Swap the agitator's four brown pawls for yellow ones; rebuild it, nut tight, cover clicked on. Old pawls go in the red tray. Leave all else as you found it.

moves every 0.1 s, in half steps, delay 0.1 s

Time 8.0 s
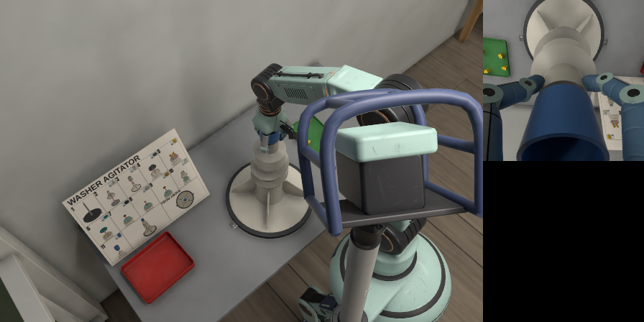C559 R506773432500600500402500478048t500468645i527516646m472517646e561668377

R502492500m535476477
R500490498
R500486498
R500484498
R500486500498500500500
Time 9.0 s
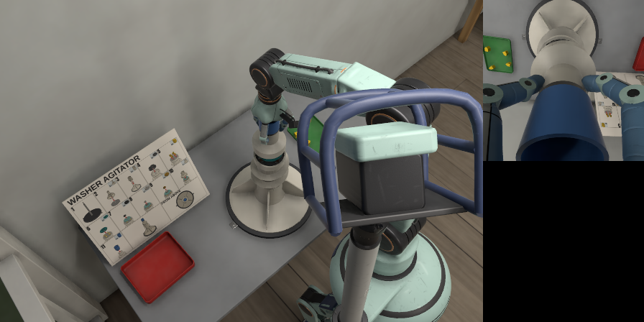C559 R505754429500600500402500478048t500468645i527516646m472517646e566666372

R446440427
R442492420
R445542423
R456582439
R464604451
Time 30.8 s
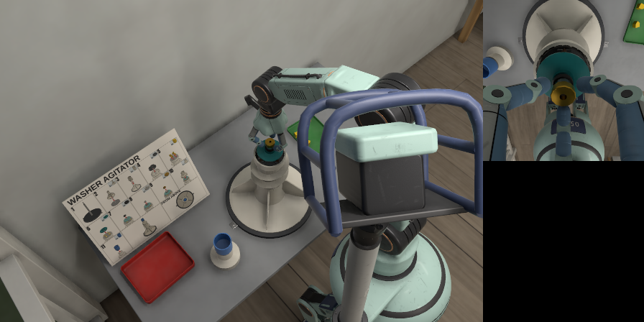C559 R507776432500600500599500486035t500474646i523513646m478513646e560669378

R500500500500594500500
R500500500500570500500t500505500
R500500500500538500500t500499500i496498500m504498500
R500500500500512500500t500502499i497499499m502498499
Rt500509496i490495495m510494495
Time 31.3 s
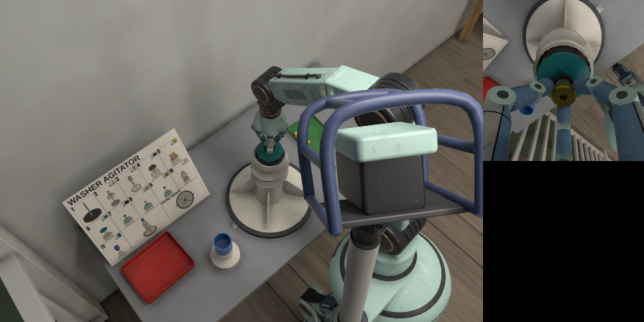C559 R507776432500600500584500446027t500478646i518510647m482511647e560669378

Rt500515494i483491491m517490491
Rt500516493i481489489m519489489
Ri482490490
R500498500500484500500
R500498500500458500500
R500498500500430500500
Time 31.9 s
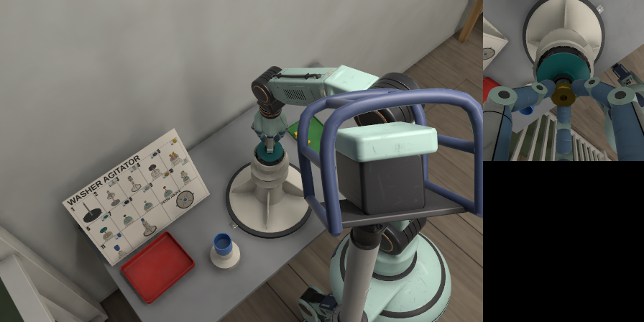C559 R507776432500600500589500454023t500481646i517509645m483510646e560669378

R500498498500404500500
R500498498500388500500
R500498500500384498500
R500498500502382498500
R500498500500382500500
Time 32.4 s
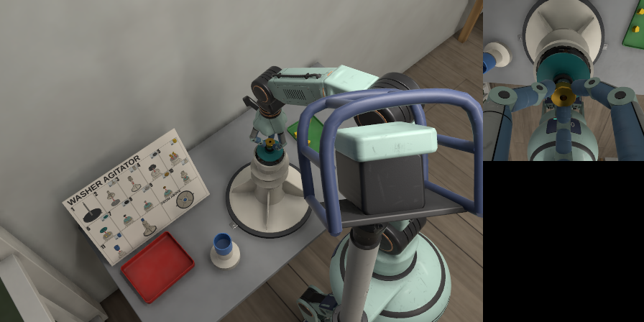C559 R506776432500600500583500556023t500481646i516509645m483510646e560669378

R502498500500382500500
R502498500500382500500
R500498500500384498500
R500498500500384498500
R502498500500382500500
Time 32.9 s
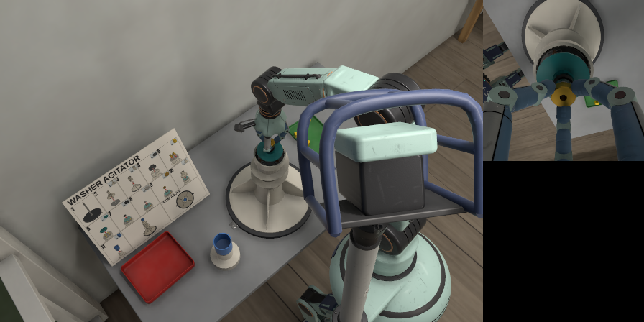C559 R506776432501600500496500600023t500481646i516509645m483510646e560669378

R502498500500384500500
R500498502500384500500i482492490
R500498502500380500500
R500498502502382500500
R500498502502384498500
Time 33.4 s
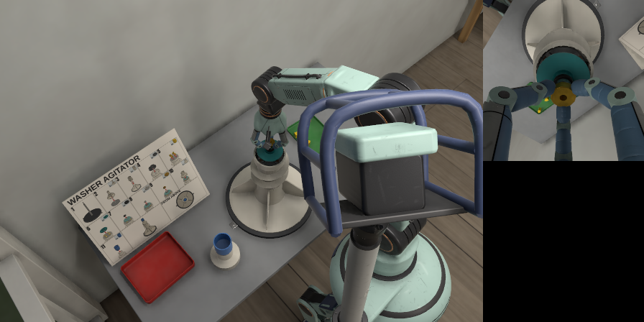C559 R507776432500600500408500540023t500481646i516510645m483510646e560669378

R500498502500384498500
R500498502500382500500
R500498502500382500500
R498498502500384500500
R498498502500382500500
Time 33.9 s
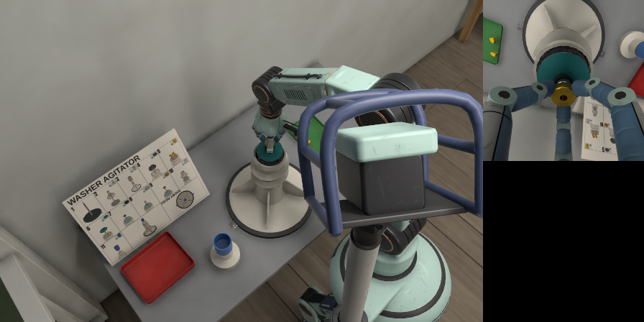C559 R507776432500600500423500436023t500481646i516510645m483510646e560669378

R498498500502382500500
R498498500502382500500m519490489
R498498500500382498500
R498498500500394498500t500507497i491495496m510495495
R498498500500416500500t500499500i499500500m500499500
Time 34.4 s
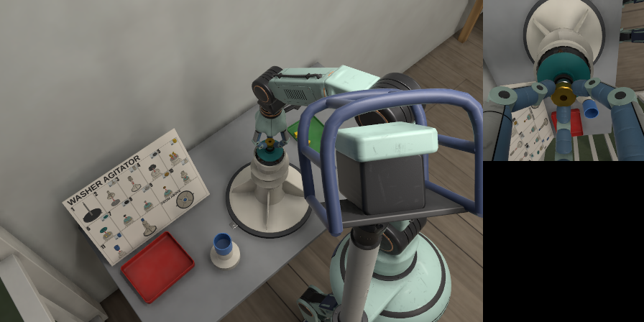C559 R507776432500600500523500403023t500481646i516510645m483510646e560669378

Rt500498500i502501500m498501500
R500500500500516500500t500496500i503502500m497502500
R500500500500566500500
R500500500500598502500m498501500
R500500498500612502500m499500500
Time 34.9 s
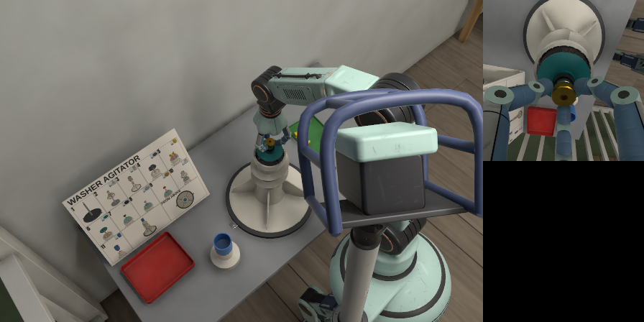C559 R507775432500600500507500400031t500476646i520512646m480512646e560669378

R500500498500618500500t500499500i501501500m499500500
R500500500500618500500t500498500i502501500m499500500
R500500502500618500500
R500500500500616502500m499501501
R500500500500616502500
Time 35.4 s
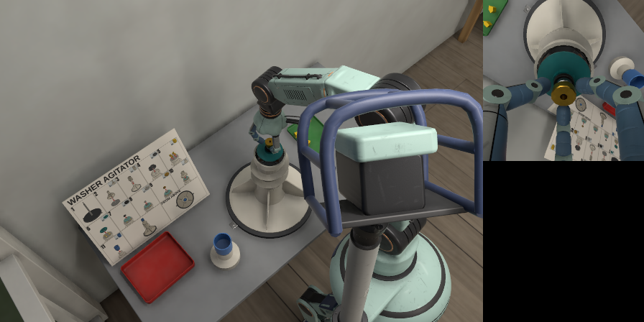C559 R507775432500600500420500440034t500475646i522513646m479512646e560669378

R500500500500618502500t500500501i501500501
R500500500498618500500
R500500500498616500500
R500500500500618502500
R500500500500618502500
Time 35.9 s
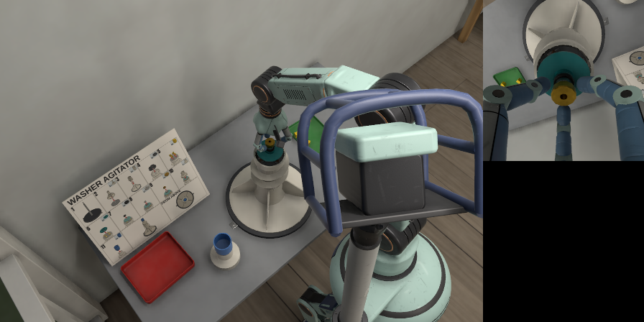C559 R507775432500600500411500546036t500474647i523513647m478513647e560669378

R500500500500618500500
R500500500500618500500
R500500500500618502500
R500500500500616502500
R500500500500616500500
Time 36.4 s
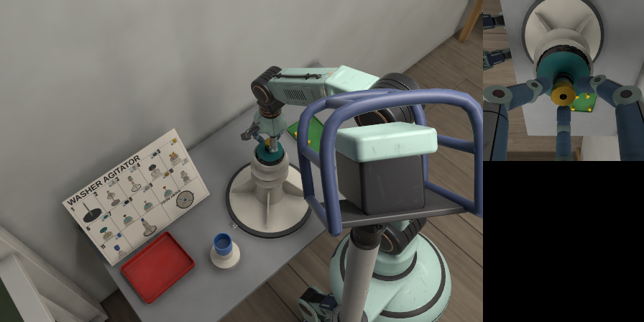C559 R507775432500600500514500599036t500474647i523513647m478513647e560669378

R500500500500618500500
R500500500500618502500
R500500500500618502500
R500500500500616500500
R500500500500618500500
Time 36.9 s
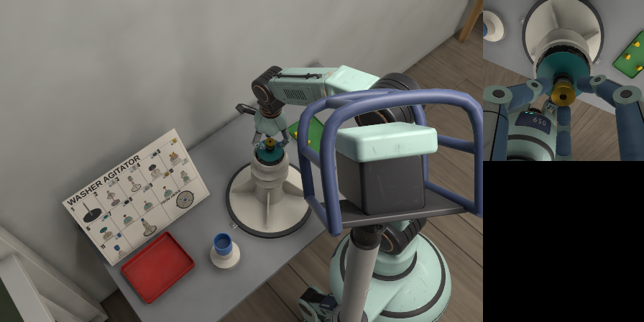C559 R507775432500600500591500542036t500474647i523513647m478513647e560669378

R500500500500618500500
R500500500500604500500t500506500i495497500m505497500
R500500500500584500500
R500500500500556500500t500506500i495497500m505497500
R500500500500524500500t500503499i497498499m503498499
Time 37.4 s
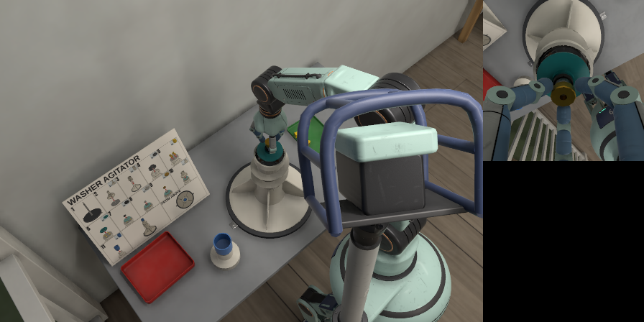C559 R507775432500600500587499451027t500479647i519511647m481511647e560669378

Rt500508496i490495495m510493495
Rt500514493i483491490m516489490
Rt500515493i482490490m518488489
R500498500500486500500t500515492i481489489m519487488
R500498500500458500500m518487489
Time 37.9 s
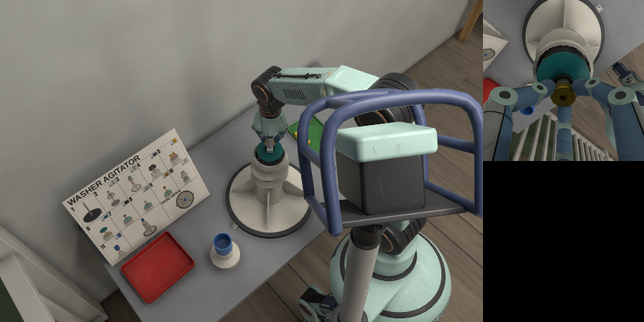C559 R507776432500600500585499447023t500481646i517510646m484511646e560669378

R500498500500428500500
R500498500500402500500t500515493
R500498500502388500500
R500498500502384500500
R500498498500382500500
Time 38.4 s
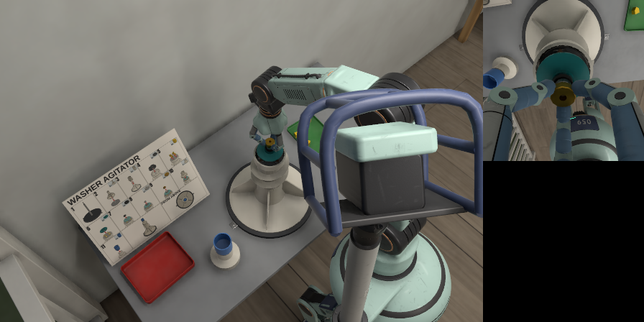C559 R507776432500600500597500526023t500481646i516510646m483510646e560669378

R500498498500382498500i483488490
R500498500500382498500
R500498500500382498500
R500498500500382500500
R500498500500384500500
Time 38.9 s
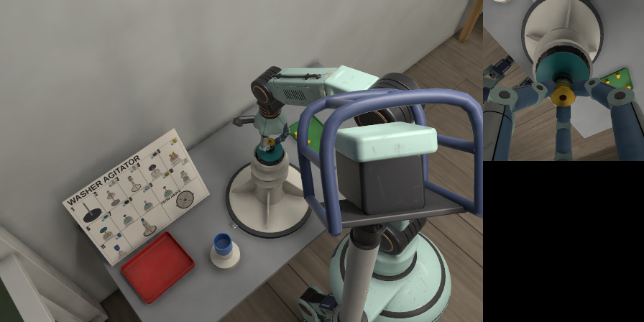C559 R507776432500600500508500600023t500481646i516510646m483510646e560669378

R502498500500380498500
R502498500500382498500
R500498500500382500500
R502498500500384500500
R502498500500382498500
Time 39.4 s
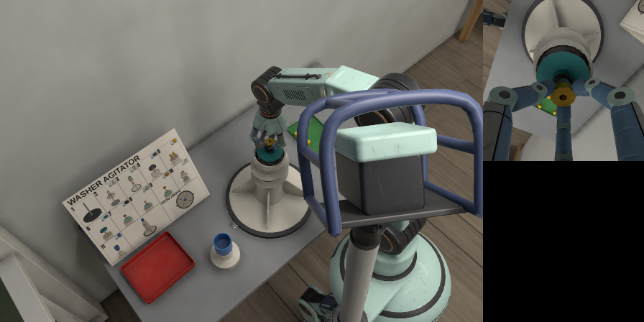C559 R507775432500600500420500560023t500481646i517510646m483510646e560669378

R500498500500384498500
R500498500500382500500
R502498502500382500500i484487490
R500498502502384500500
R500498502502382498500
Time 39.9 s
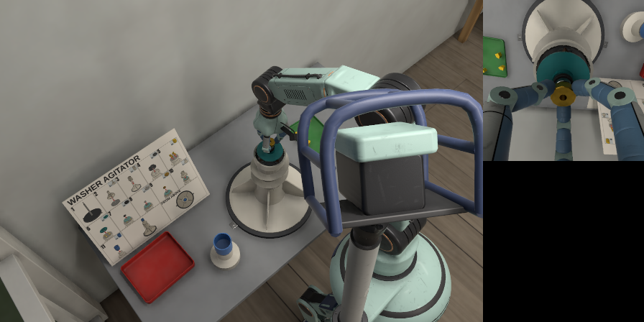C559 R507775432500600500411500455023t500481646i517510646m484510646e560669378

R500498502500382498500
R500498502500384500500
R500498502500384500500
R500498502502384498500
R500498502502394500500t500508496i491494495m509493495
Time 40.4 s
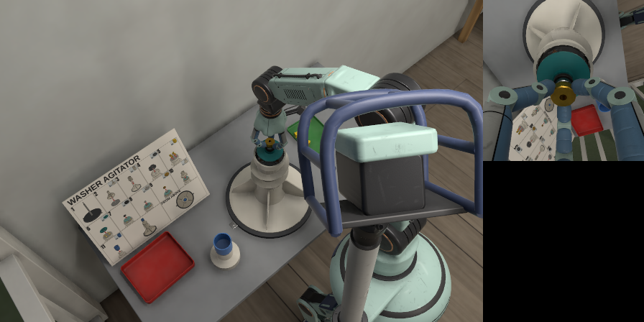C559 R507775432500600500513500401023t500481646i517509646m484510646e560669378

R500498502500416500500t500499500i499500500m501500500
Rt500498500i502501500m498501500
R498498500500516500500t500496500i504501500m497502500
R500500500500566500500t500496500i504501500
R500500500500596500500
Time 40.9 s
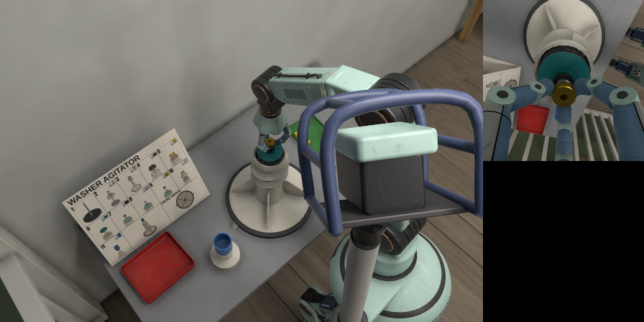C559 R507775432500600500535500406029t500478646i520511646m481512646e560669378

R500500500500610502500i501501500m498501500
R500500500500616502500t500499500
R500500500500618500500t500499500i501501500m498500500
R500500500500616500500
R500500500500616502500
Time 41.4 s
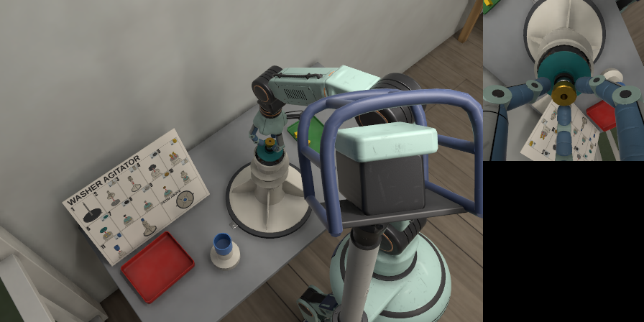C559 R507775432500600500428500431035t500475646i522513646m478513646e560669378

R500500500500614502500
R500500500498614502500
R500500500498616502500
R500500500500614500500
R500500500500614500500
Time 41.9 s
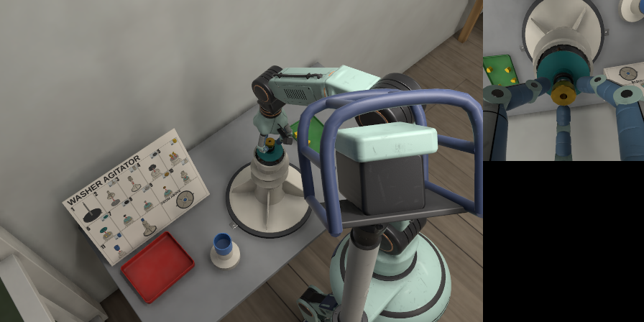C559 R507775432500600500403500523035t500475646i523513646m478513646e560669378

R500500500500614502500
R500500500500616502500
R500500500500616500500
R500500500500614500500
R500500500500602502500t500504500i496498500m504498500
